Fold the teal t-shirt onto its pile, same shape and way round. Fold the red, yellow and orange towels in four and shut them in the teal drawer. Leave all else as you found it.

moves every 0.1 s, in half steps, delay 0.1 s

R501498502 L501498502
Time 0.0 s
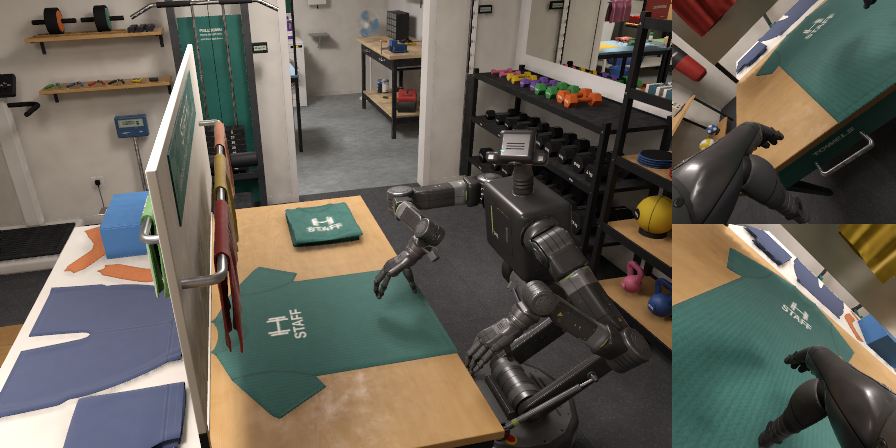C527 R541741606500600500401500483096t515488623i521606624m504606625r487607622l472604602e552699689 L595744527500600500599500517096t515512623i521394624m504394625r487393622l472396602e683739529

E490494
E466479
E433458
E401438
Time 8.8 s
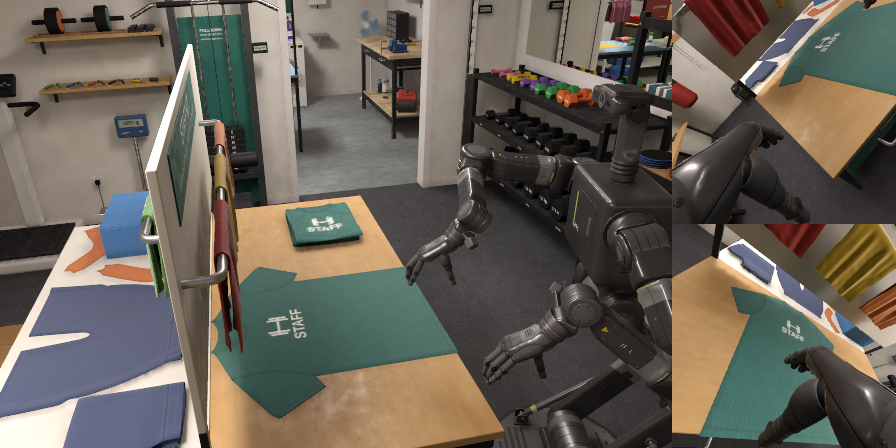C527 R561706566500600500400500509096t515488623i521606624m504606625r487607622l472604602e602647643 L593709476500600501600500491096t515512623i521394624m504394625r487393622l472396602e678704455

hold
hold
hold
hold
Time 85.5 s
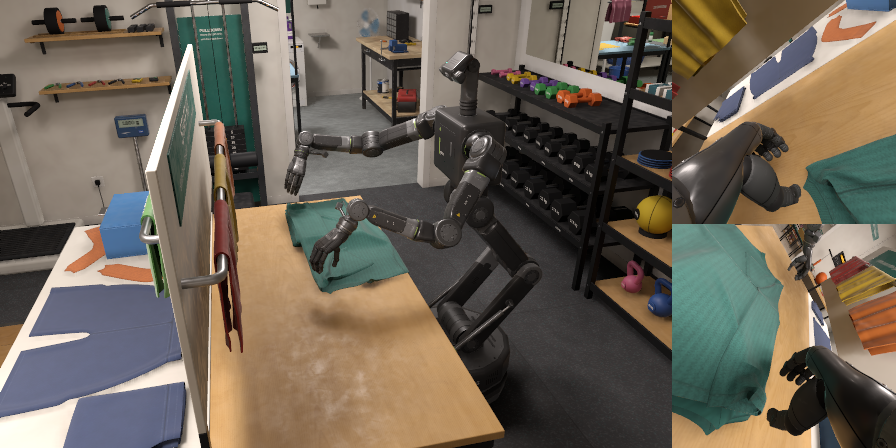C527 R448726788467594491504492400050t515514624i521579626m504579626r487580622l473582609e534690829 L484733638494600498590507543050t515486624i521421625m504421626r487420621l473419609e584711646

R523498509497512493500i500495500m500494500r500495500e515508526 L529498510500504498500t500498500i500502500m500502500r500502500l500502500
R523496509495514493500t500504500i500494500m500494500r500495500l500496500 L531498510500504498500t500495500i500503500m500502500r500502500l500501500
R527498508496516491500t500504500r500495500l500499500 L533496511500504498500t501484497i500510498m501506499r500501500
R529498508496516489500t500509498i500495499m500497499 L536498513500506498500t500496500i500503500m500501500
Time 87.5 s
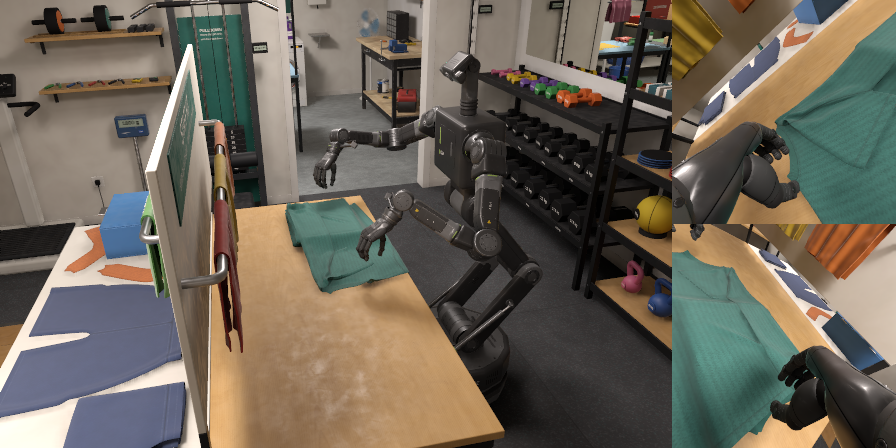C527 R485726801502599489432493427030t515525624i521570626m504569626r487570622l473572609e565696861 L525733656500600500597500523040t515481625i521426625m504426625r487425622l472423609e616718637

R547516512504528499500 L541510521500502500500
R545520511504526501500 L539514520
R543524511506526499500e539474528 L537518520
R541524510506524499500e532478523 L535520519500502500500
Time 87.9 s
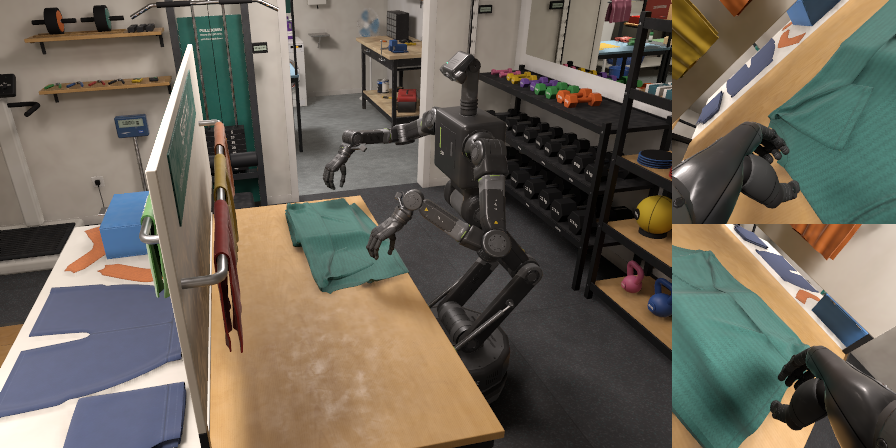C527 R495730804501600492418496442030t515525624i521570626m504569626r487570622l473572609e575692869 L534735661500600499598500521040t515481625i521426625m504426625r487425622l472423609e624719637

R539528508504524499500e531484519 L533524519
R539530508504522499500e530494512 L531524517
R535524509504520499500e527496510 L529524516502502498500
R533526509504520499500e525500507 L525524515
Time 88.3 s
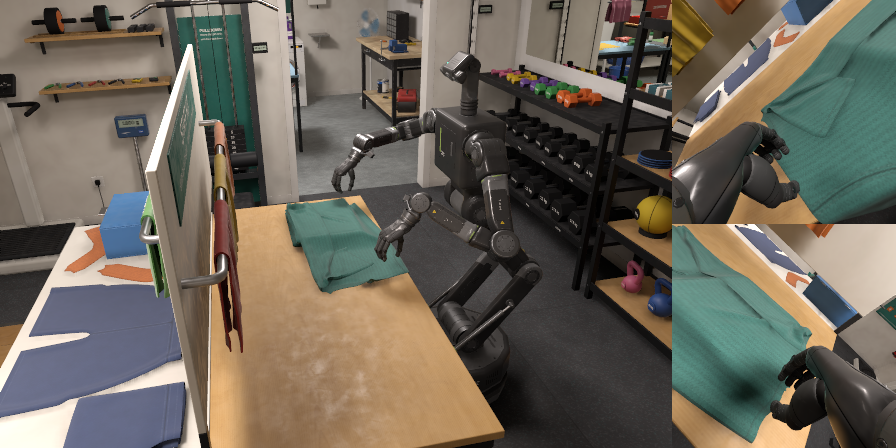C527 R503735806500600495410498457030t515525624i521570626m504569626r487570622l473572609e582688873 L541740665500600499598500520040t515481625i521426625m504426625r487425622l472423609e632720638

R529524508504518501500 L523522515
R527524506504516499500 L520518514500502500500
R525522505504516499500 L518518512
R520518504504514499500 L514516509
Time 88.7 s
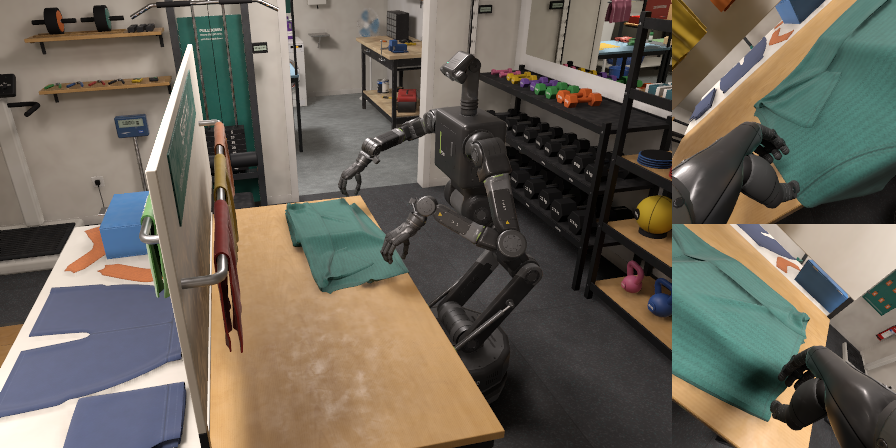C527 R510741808500600498405499470030t515525624i521570626m504569626r487570622l473572609e587689874 L547745669500600500598500519040t515481625i521426625m504426625r487425622l472423609e638720640

R512510502 L509508506
hold
R498498500500500500500 L498500498
hold
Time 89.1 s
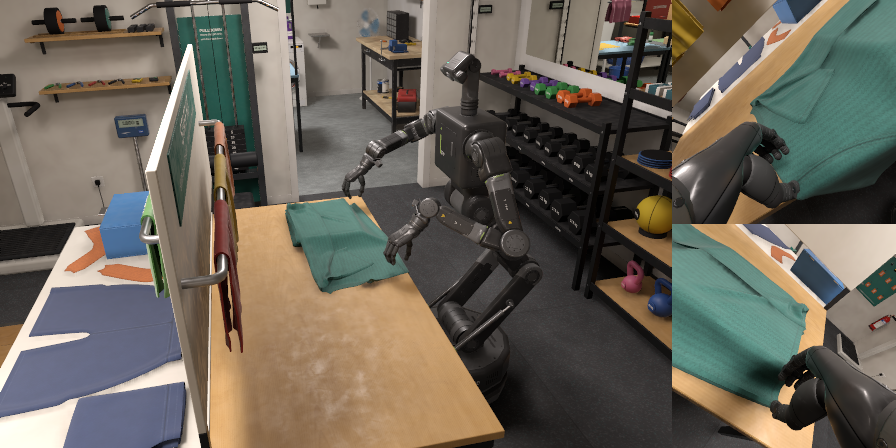C527 R513743809500600500403500476030t515525624i521570626m504569626r487570622l473572609e589690874 L549747670500600500598500519040t515481625i521426625m504426625r487425622l472423609e641720641

R498500498
hold
hold
L496502497
L495502497
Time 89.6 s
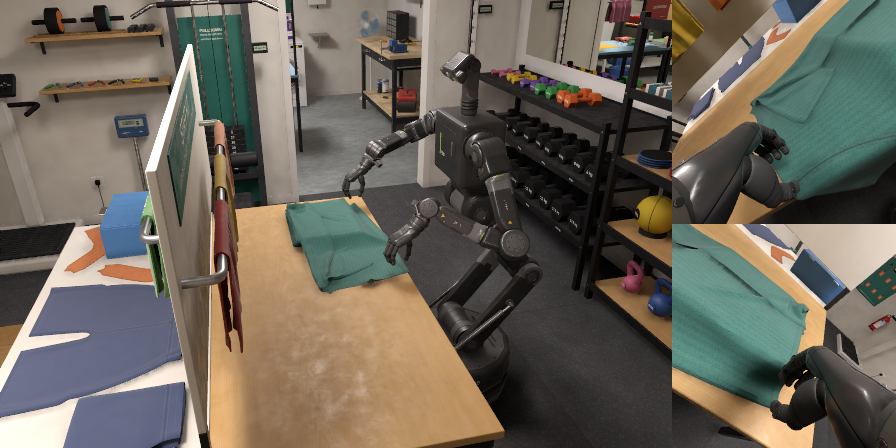C527 R513743809500600500403500476030t515525624i521570626m504569626r487570622l473572609e589690874 L549747670500600500598500519040t515481625i521426625m504426625r487425622l472423609e641720641

hold
hold
hold
L498506500
L496512499
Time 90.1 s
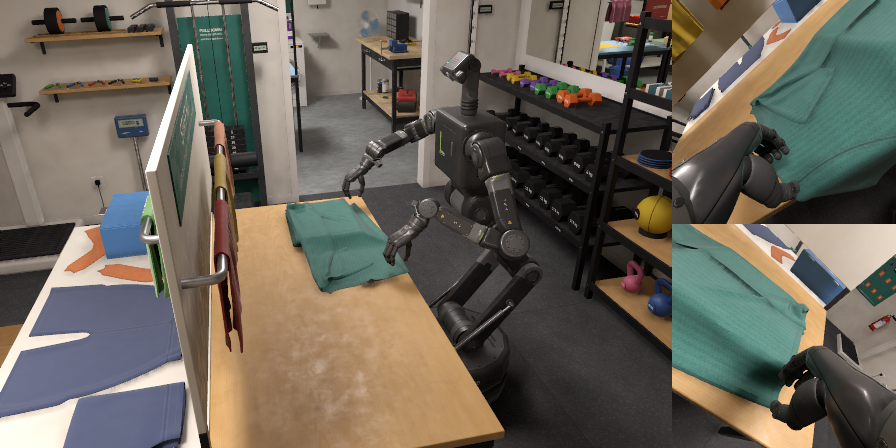C527 R513743809500600500403500476030t515525624i521570626m504569626r487570622l473572609e589690874 L548747670500600500598500519040t515481625i521426625m504426625r487425622l472423609e640720641

L496520499
L494524499
L494524499
L495524497
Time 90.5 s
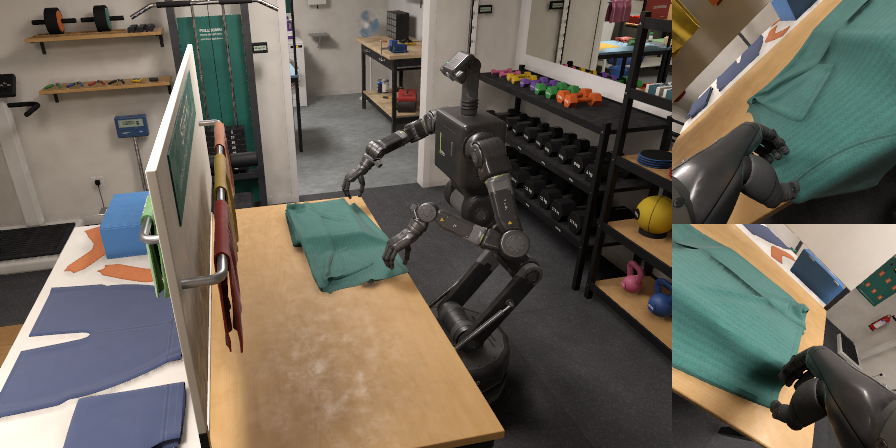C527 R513743809500600500403500476030t515525624i521570626m504569626r487570622l473572609e589690874 L548751670500600500598500519040t515481625i521426625m504426625r487425622l472423609e641721642

L496520497
L496516499
L498508500
hold
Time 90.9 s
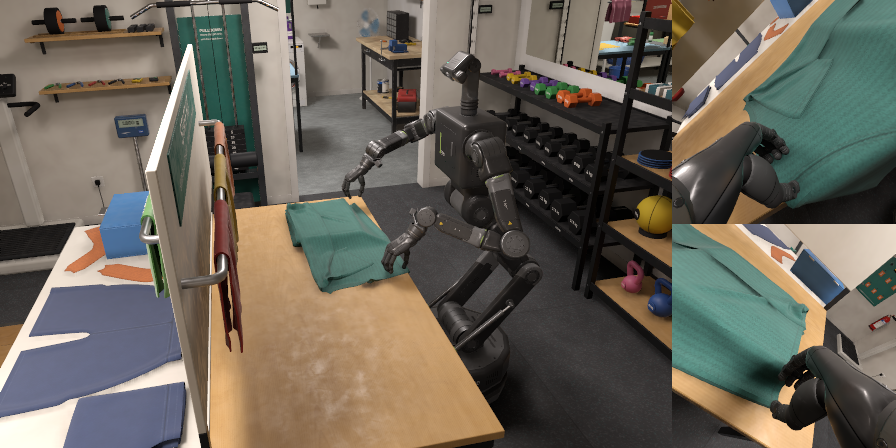C527 R513743809500600500403500476030t515525624i521570626m504569626r487570622l473572609e589690874 L547755670500600500598500519040t515481625i521426625m504426625r487425622l472423609e642722643

L498504498
hold
Li500500501
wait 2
Lt501499499i500499500
Lm500499501
Lt500494500i500506500m500504501r500505500l500506500
L496504497t500496500i500505500m500505500
L495504497i500506500m500505500r500505500l500506500
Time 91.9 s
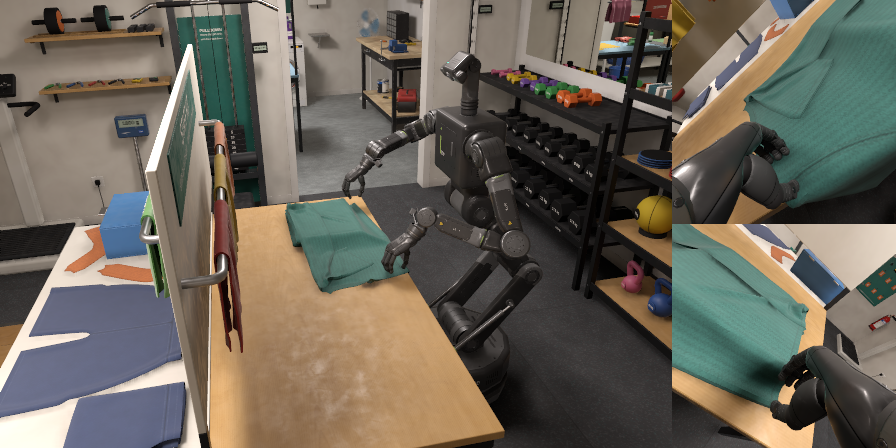C527 R513743809500600500403500476030t515525624i521570626m504569626r487570622l473572609e589690874 L547755670500600500598500519036t515479624i521428626m504427626r487427622l472426609e642722643

L492504498t500496500i500507500m500506500r500505500l500505500
L492504498m500505500r500505500l500505500
L495504497t500496500i500506500m500505500r500505500l500505500
L495504497t500496500i500507500m500505500r500505500l500505500
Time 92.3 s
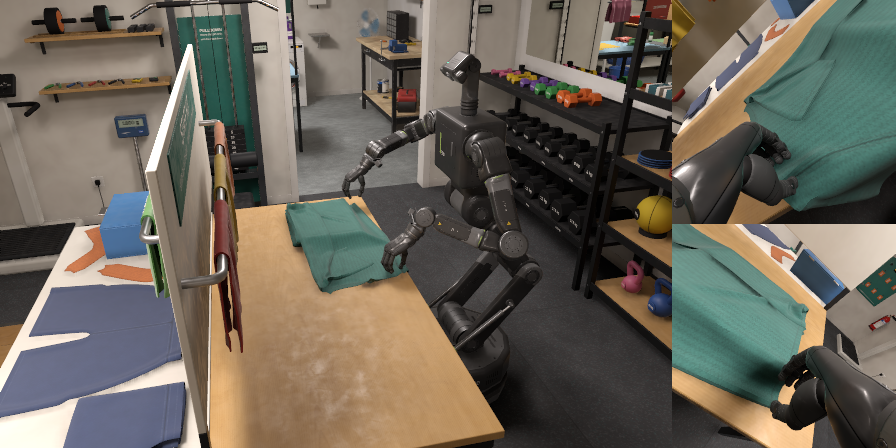C527 R513743809500600500403500476030t515525624i521570626m504569626r487570622l473572609e589690874 L545755669500600500598500519025t515475624i521435626m504434625r487434622l472433609e640722643

L495504497t500496500i500507499m500505500r500505500l500505500
L494504499t500495500i500507499m500505500r500505500l500505500
L494504499t500495500i500507499m500505500r500505500l500505500
L494504499t500495500m500505500r500505500l500505500
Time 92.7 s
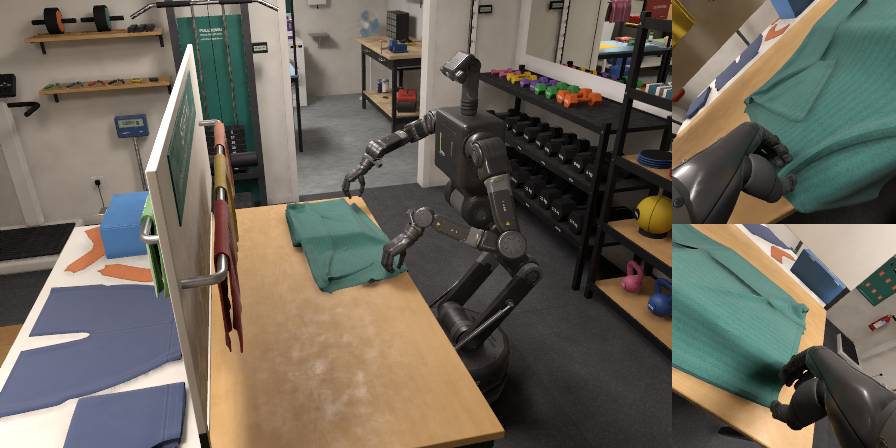C527 R513743809500600500403500476030t515525624i521570626m504569626r487570622l473572609e589690874 L544755669500600500598500519015t515471624i521442625m504440625r487440622l472439609e639723643

L494504499t500495500i500505500m500505500r500505500l500505500
L495504497t500494500i500505500m500505500r500505500l500505500
L493504496t500494500i500505500m500505500r500505500l501505500
Lt500493500i500506499m500505500r500505500l501505500
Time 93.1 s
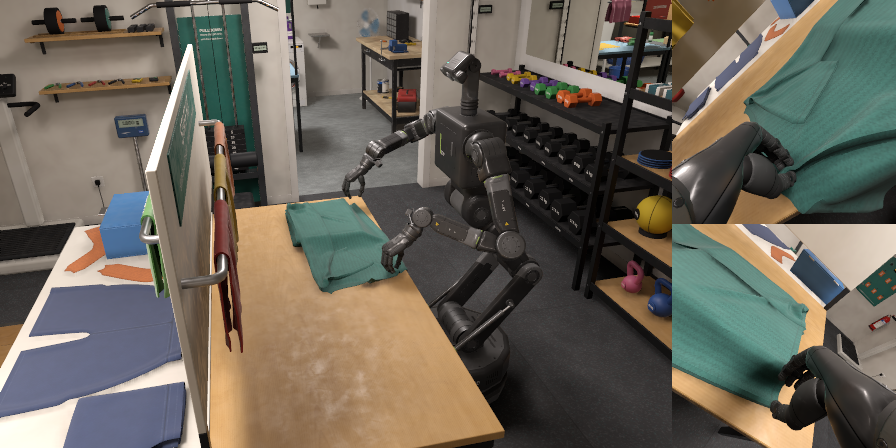C527 R513743809500600500403500476030t515525624i521570626m504569626r487570622l473572609e589690874 L543755669500600500598500519005t515467625i521448626m504446626r487446622l472445609e638723643

Lm500506499r500505500l500505500
Lt500494498i500503499m500502499r500505500l500504500
Lt501477492i498511495m501506497
Lt504462482i497520491m501509495
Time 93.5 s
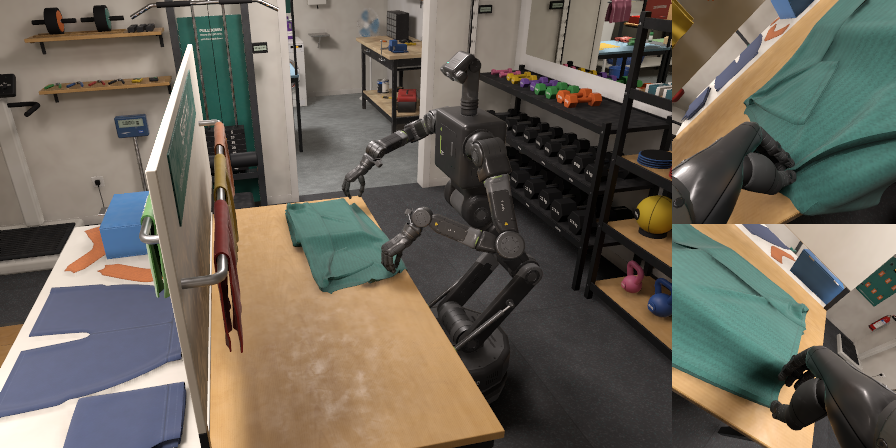C527 R513743809500600500403500476030t515525624i521570626m504569626r487570622l473572609e589690874 L543755669500600500598500519002t515466626i521450626m504450625r487452622l472451609e638723643

Lt506452473i497526486m501513493
L498504498
hold
hold
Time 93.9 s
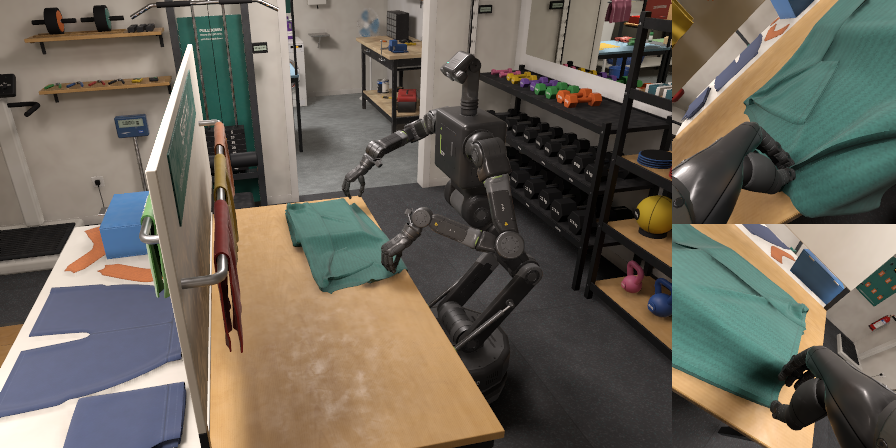C527 R513743809500600500403500476030t515525624i521570626m504569626r487570622l473572609e589690874 L543755669500600500598500519000t516464625i521450626m506451625r487453622l472451609e638723643

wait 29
L498496498
L496490497
L494484499
L494480499
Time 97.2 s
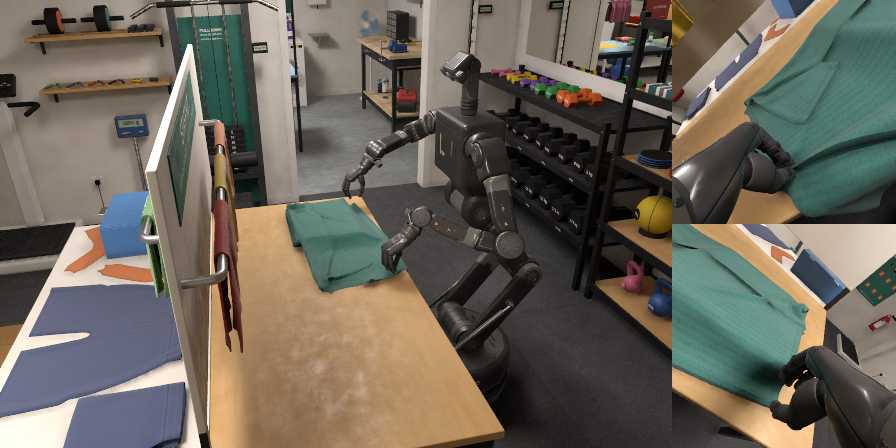C527 R513743809500600500403500476030t515525624i521570626m504569626r487570622l473572609e589690874 L542754669500600500598500519000t516463625i521449626m506450625r487453622l472451609e637723643

L492476498
L491476496
L489476496
L488478498
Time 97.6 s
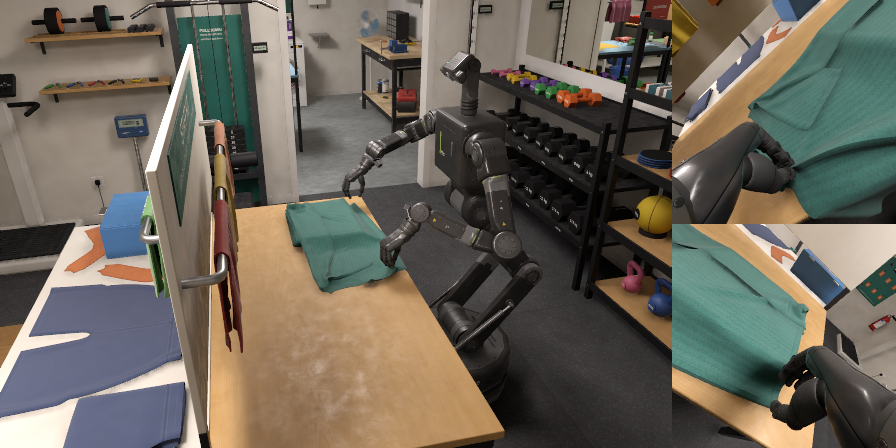C527 R513743809500600500403500476030t515525624i521570626m504569626r487570622l473572609e589690874 L541750668500600500598500519000t516463625i521449626m506450625r487453622l472451609e634723642

L486478497
L484480497
L479480494
L475480495
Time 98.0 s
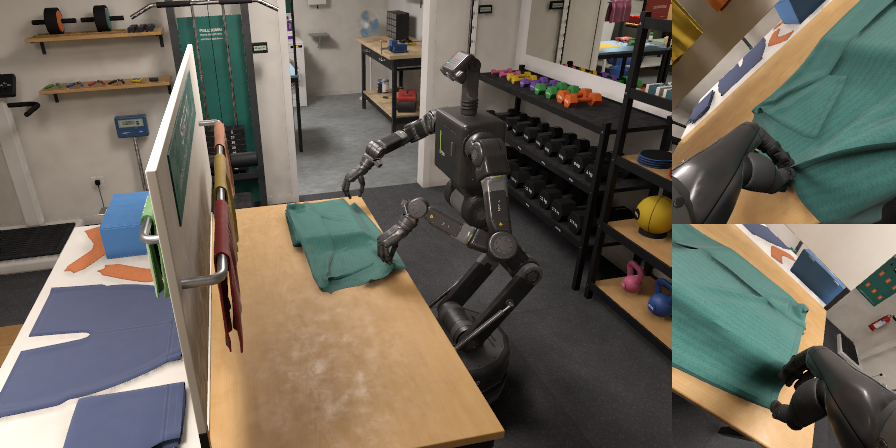C527 R513743809500600500403500476030t515525624i521570626m504569626r487570622l473572609e589690874 L538745668500600500598500519000t516463625i521449626m506450625r487453622l472451609e630722642

L471482494
L469482494
L467484491
L465488493
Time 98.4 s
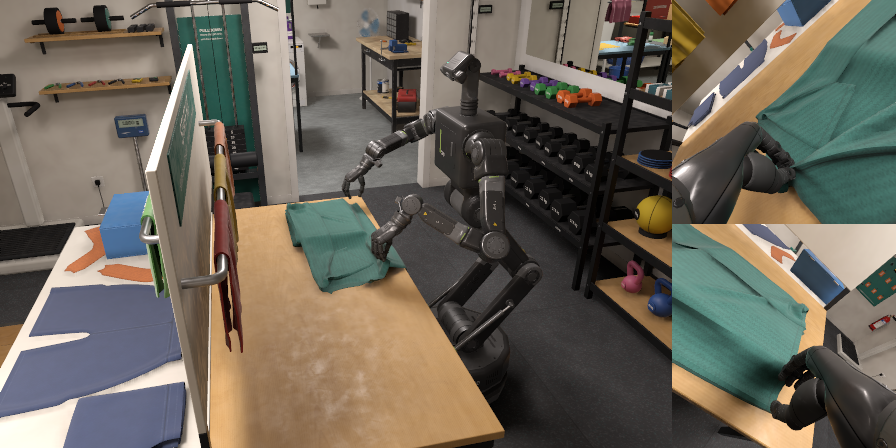C527 R513743809500600500403500476030t515525624i521570626m504569626r487570622l473572609e589690874 L533741667500600500598500519000t516463625i521449626m506450625r487453622l472451609e623722641

L467494493
L469498494t506454473
L471502492
L473504492
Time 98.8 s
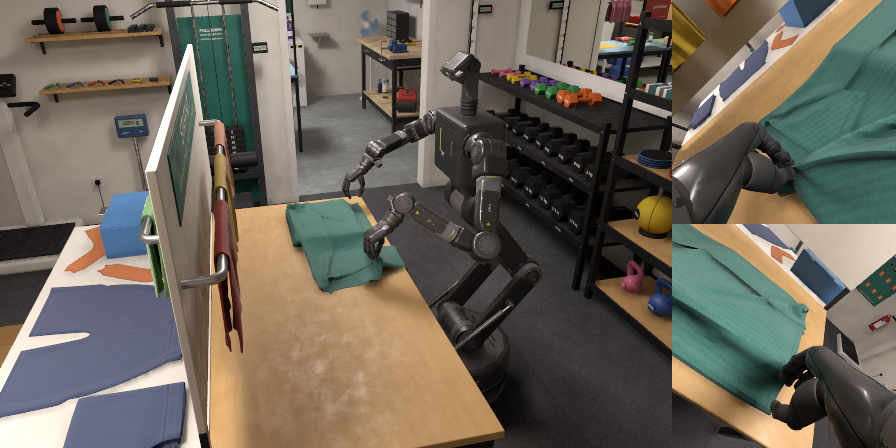C527 R513743809500600500403500476030t515525624i521570626m504569626r487570622l473572609e589690874 L526740666501600500598499519000t516463625i521449626m506450625r487453622l472451609e616722642

L475508495
L475510495m499513493
L475512493
L475512493
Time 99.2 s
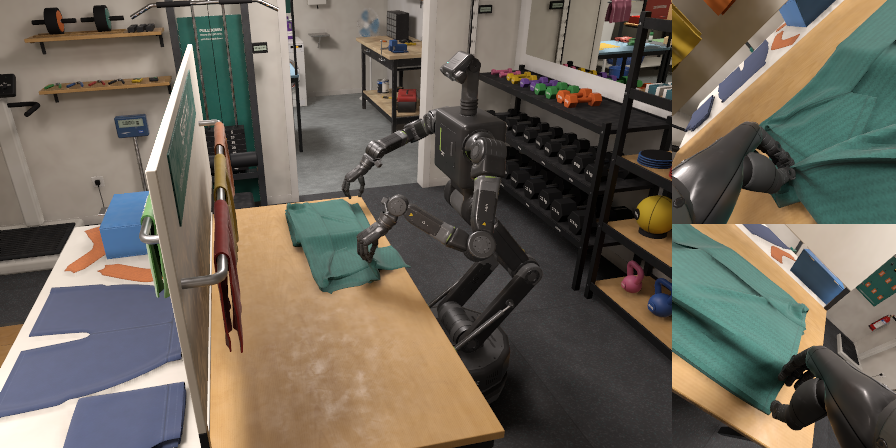C527 R513743809500600500403500476030t515525624i521570626m504569626r487570622l473572609e589690874 L520741665501600500598499519000t516463625i521449626m506450625r487453622l472451609e612722643

L478514496i496528485
L480516496
L483516494
L483516494
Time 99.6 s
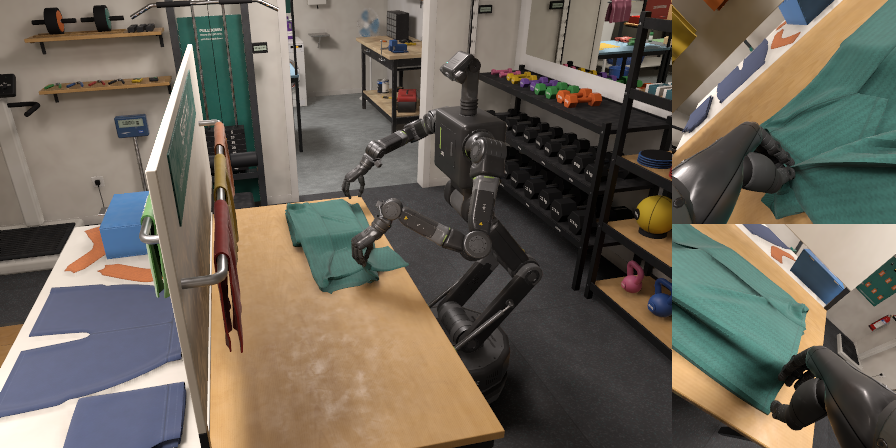C527 R513743809500600500403500476030t515525624i521570626m504569626r487570622l473572609e589690874 L516745664501600500598499519000t516462625i522449626m504452625r487453622l472451609e610722645

L485516495
L486514497
L492508498
hold
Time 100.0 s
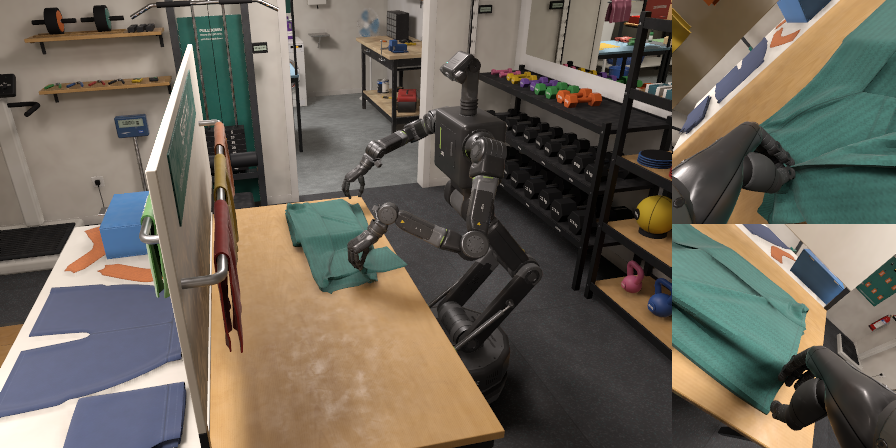C527 R513743809500600500403500476030t515525624i521570626m504569626r487570622l473572609e589690874 L512748663500600500598500519000t516462625i522449626m504452625r487453622l472451609e608723646

hold
hold
hold
hold
L500498498
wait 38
Lt505457475i496526487m501510494r500499500l500499500
Lt502475488i498509496m500499498r499491501l497491501
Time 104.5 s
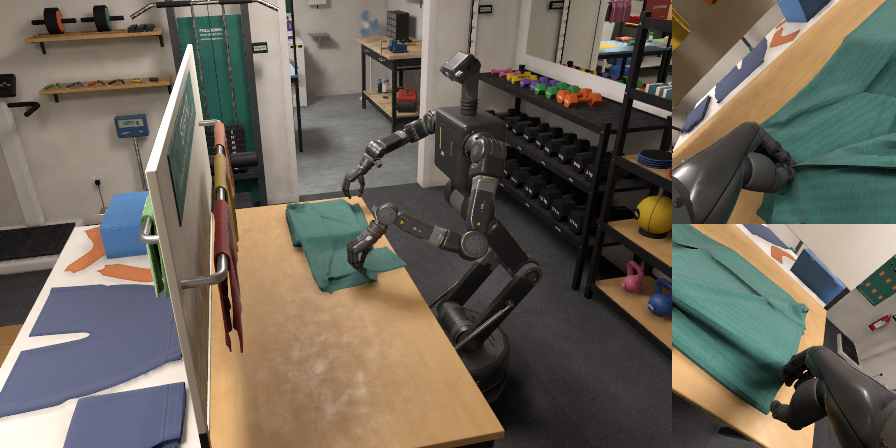C527 R513743809500600500403500476030t515525624i521570626m504569626r487570622l473572609e589690874 L512748663500600500598500519000t516462625i522449626m504452625r487453622l472451609e608723646

L502498498t500502498i499489500m499484501r499484501l498483501
Lt499516500i499485499m498478501r500475501l499478500
Lt499521500i500480498m500481500r501482500l501485499
Li500485499r501491499l501491499
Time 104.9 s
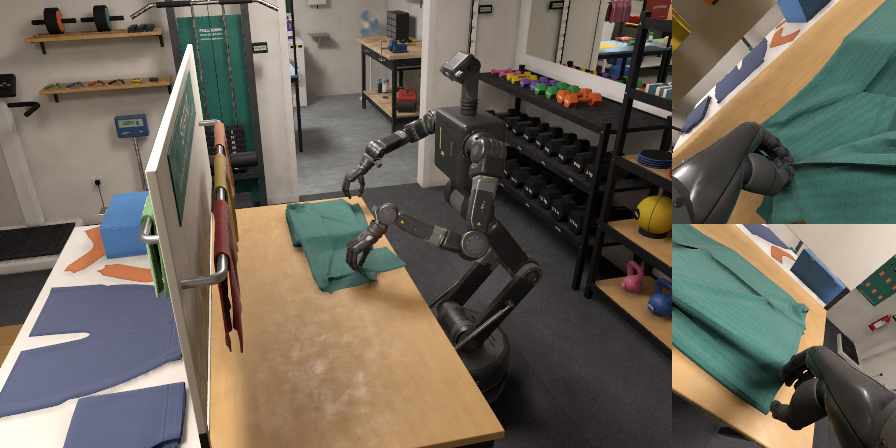C527 R513743809500600500403500476030t515525624i521570626m504569626r487570622l473572609e589690874 L512748663500600500598500519009t516463623i521441626m504438626r487438623l470436610e608723646

Lt500506500i500493500r500498499l502495500
hold
Lm500501500
Lt500499500m500501500
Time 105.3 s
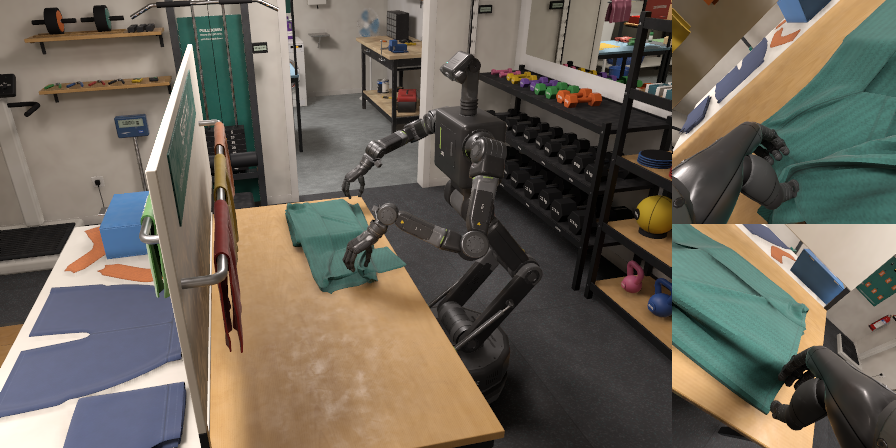C527 R513743809500600500403500476030t515525624i521570626m504569626r487570622l473572609e589690874 L512748663500600500598500519037t515479624i521427625m504427625r487428622l472425610e608723646

L500498500i500501500
hold
hold
L502498498
L502496498
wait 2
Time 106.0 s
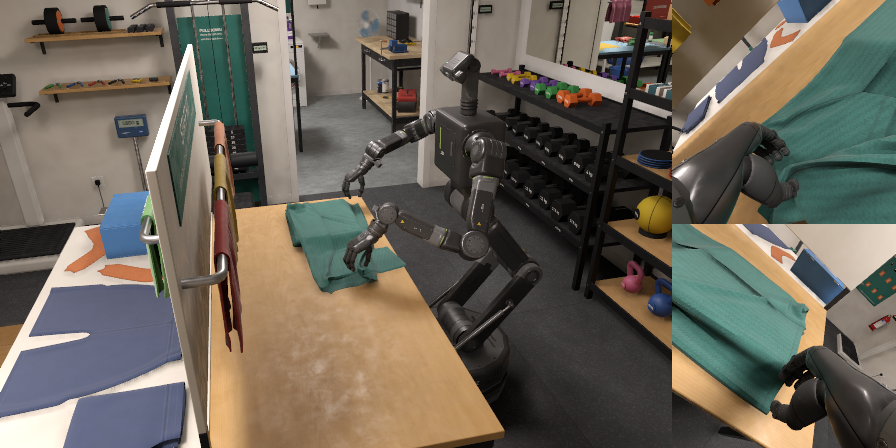C527 R513743809500600500403500476030t515525624i521570626m504569626r487570622l473572609e589690874 L513748663500600500598500519036t515479624i521428625m504428625r487428622l473425610e608723646

hold
L502484500
L506470501
L509460504
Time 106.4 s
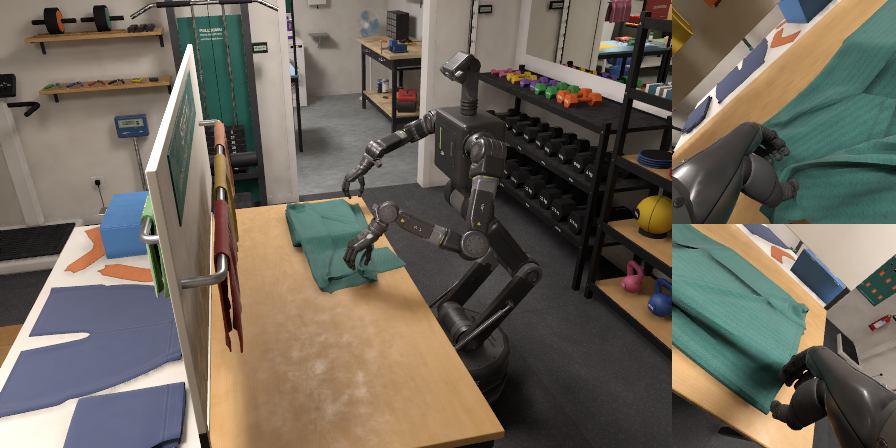C527 R513743809500600500403500476030t515525624i521570626m504569626r487570622l473572609e589690874 L513745663500600500598500519036t515479624i521428625m504428625r487428622l473425610e608723646

L513460505
L517464508
L521474508
L528488514
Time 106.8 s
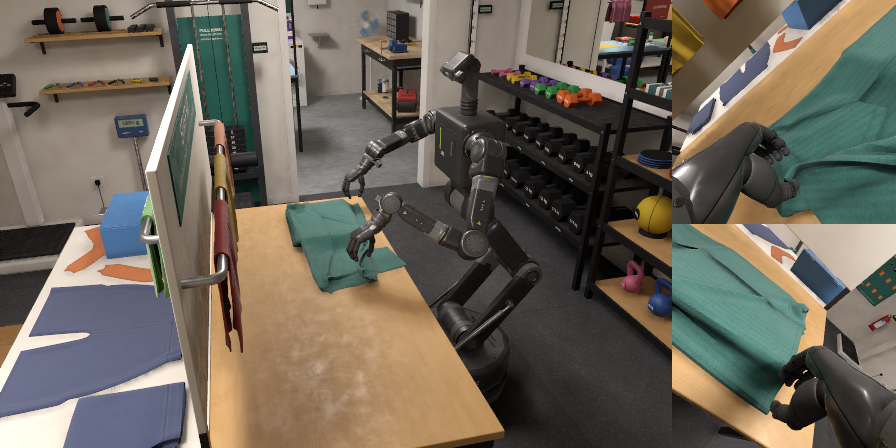C527 R513743809500600500403500476030t515525624i521570626m504569626r487570622l473572609e589690874 L516738665500600500598500519036t515479624i521428625m504428625r487428622l473425610e607721644

L535496519
L542500525
L549502528
L553504531
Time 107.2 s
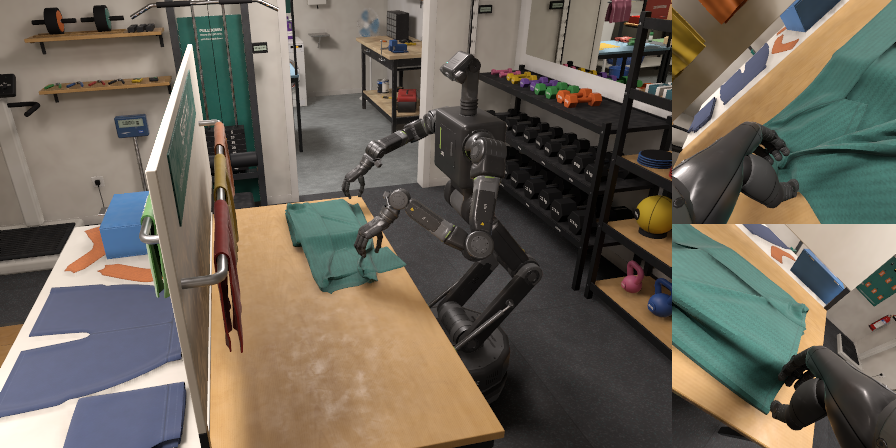C527 R513743809500600500403500476030t515525624i521570626m504569626r487570622l473572609e589690874 L524737669500600500598500519036t515479624i521428625m504428625r487428622l473425610e611722644

L553504531
L549506528
L544508525500502500500e533502497
L539516520500504500500
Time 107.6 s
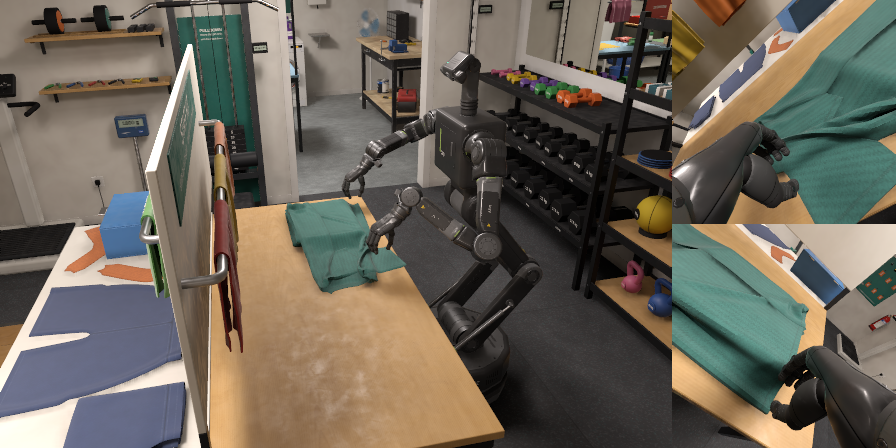C527 R513743809500600500403500476030t515525624i521570626m504569626r487570622l473572609e589690874 L535738676500600500598500519036t515479624i521428625m504428625r487428622l473425610e619725645

L533522517500504498500
L529528516500504498500
L526528513500504500500
L521526508500504500500
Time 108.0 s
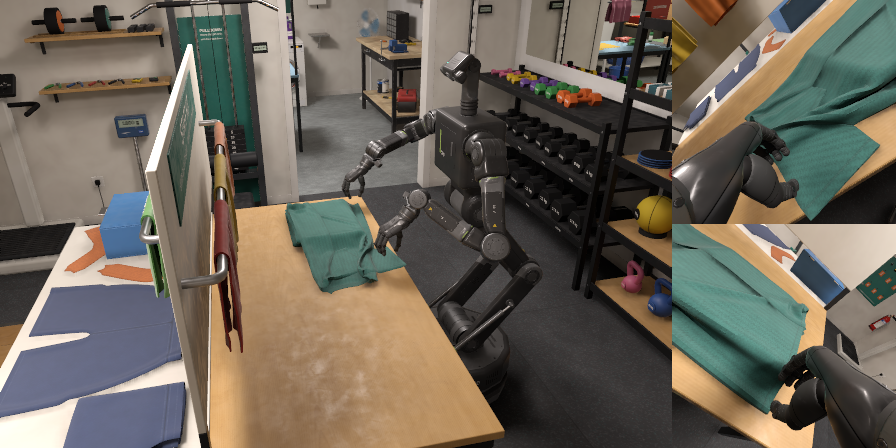C527 R513743809500600500403500476030t515525624i521570626m504569626r487570622l473572609e589690874 L542743680500600500599500516036t515479624i521428625m504428625r487428622l473425610e627725645

L517522506500504500500
L509514504
hold
hold
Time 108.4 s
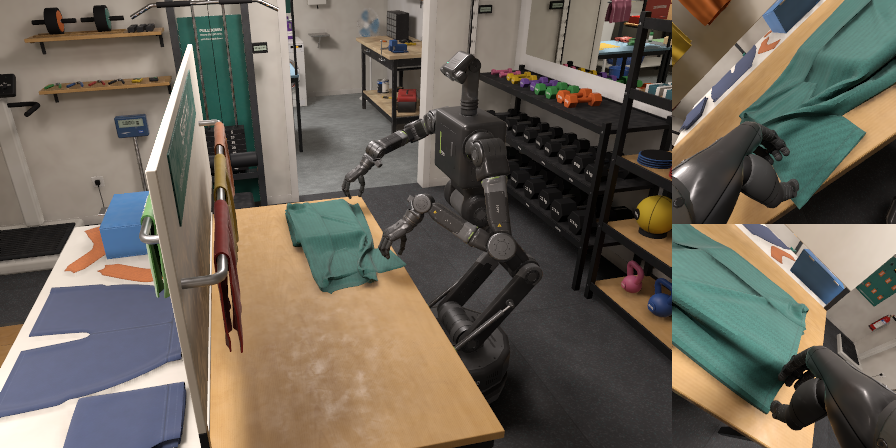C527 R513743809500600500403500476030t515525624i521570626m504569626r487570622l473572609e589690874 L545747681500600500599500514036t515479624i521428625m504428625r487428622l473425610e632725645

hold
hold
hold
L496500497
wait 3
R500506498 L500504500
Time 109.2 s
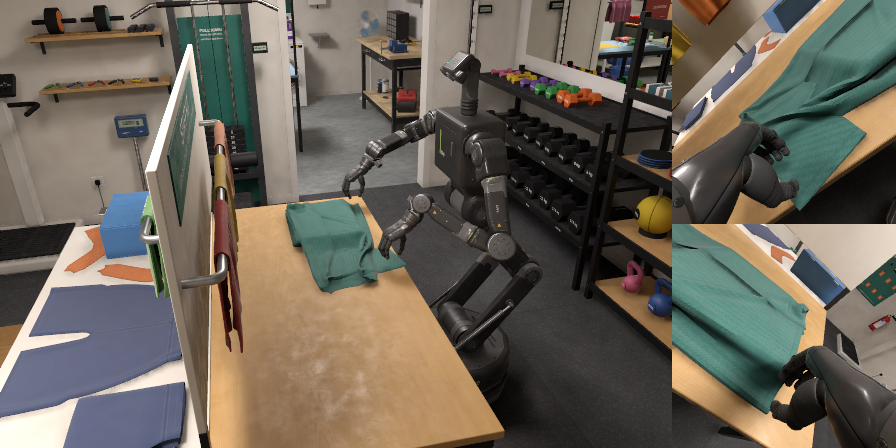C527 R513743809500600500403500476030t515525624i521570626m504569626r487570622l473572609e589690874 L545747681500600500599500514036t515479624i521428625m504428625r487428622l473425610e632725645

R500514498 L502510500
R501520496 L502514498
R503524496 L502518498
R503526496 L502520498
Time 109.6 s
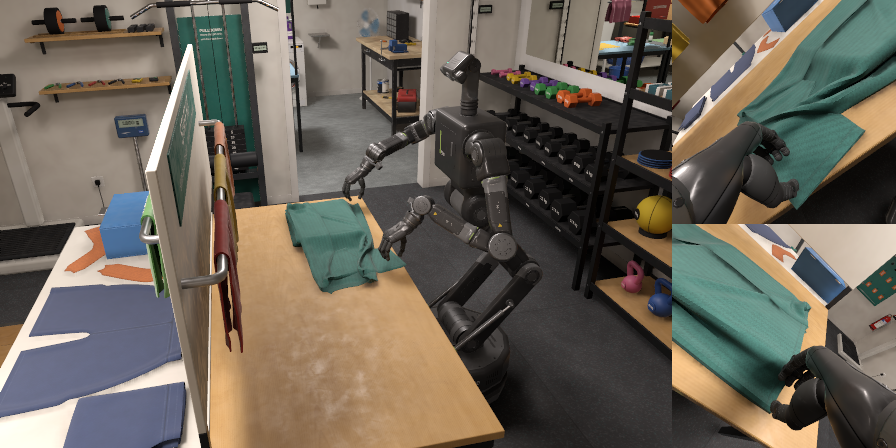C527 R513747809500600500403500476030t515525624i521570626m504569626r487570622l473572609e590692873 L545749681500600500599500514036t515479624i521428625m504428625r487428622l473425610e633725645

R501528496 L504518501
R501528496 L504518499
R501526496 L502518498
R503522496 L502516498
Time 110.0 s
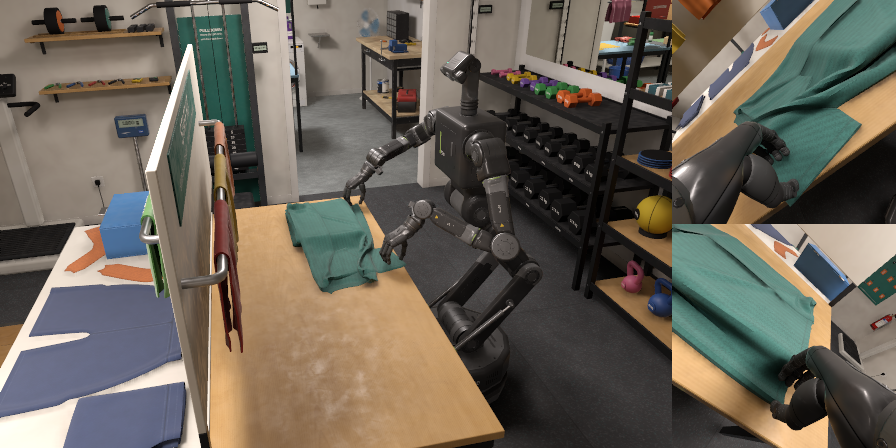C527 R514752808500600500403500476030t515525624i521570626m504568626r487570622l473572609e591696872 L546753682500600500599500514036t515479624i521428625m504428625r487428622l473425610e636725646

R501518496 L500512500
R498512498m500502500
R498508498i501500500 L498504498
hold
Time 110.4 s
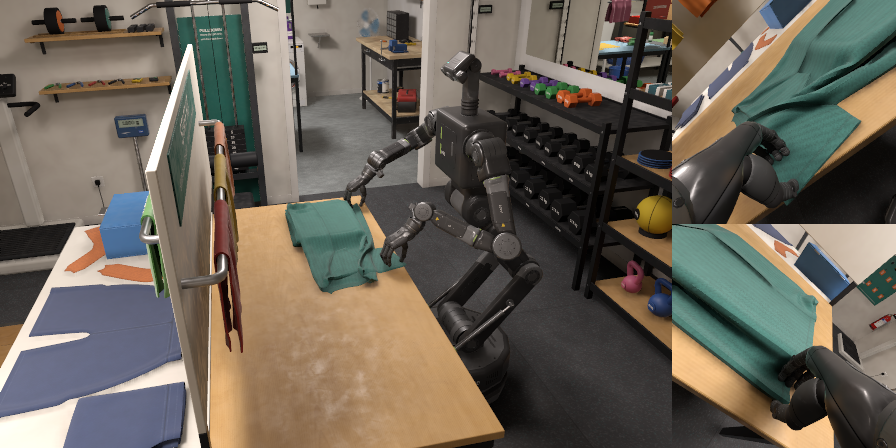C527 R514755808499600499403499476029t515525624i521569626m504568625r487570622l473572609e592698871 L546755682500600500599500514035t515479624i521428625m504428625r487428622l473425610e637725646

Rm501503500
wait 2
Rm500503501 Li500499501m499500501
Ri500501500
Lt500499501
Rt500504500i500495500m500497500r500495500l500495500 L496504497t500495500i500505500m500505500r500506500l500504500
R495504497i500496500m500496500 L495504497i500507500m500506500
Ri500495500r500495500l500495500 L495504497t500494500r500506500
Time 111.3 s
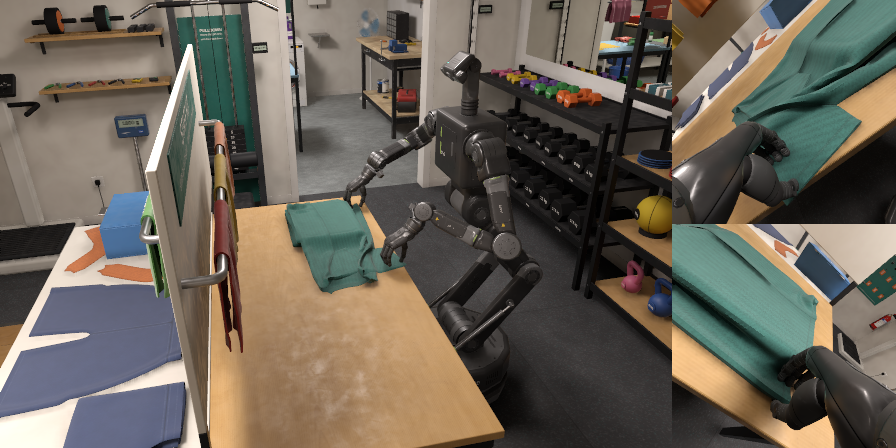C527 R514755808499600499403499476026t515526624i521567625m504568625r487568622l473570609e592698871 L546755682500600500599500514032t515477625i521431626m504431626r487431622l473427610e637725646

R495504497t500504500i500495500m500496501r500495500l500495500 L494504499t500495500i500507500m500506500r500506500l500505500
Ri500495500m500497501r500495500l500495500 L494504499t500495500i500507500m500506500r500506500
R495504497t500503500i500495500m500496501r500495500l500494500 L493504496t500495500i500507500m500506500r500506500l500505500
Rt500503500i500495500m500495500r500495500l500494500 L493504496t501495500i500507500m500506500r500506500l500506500
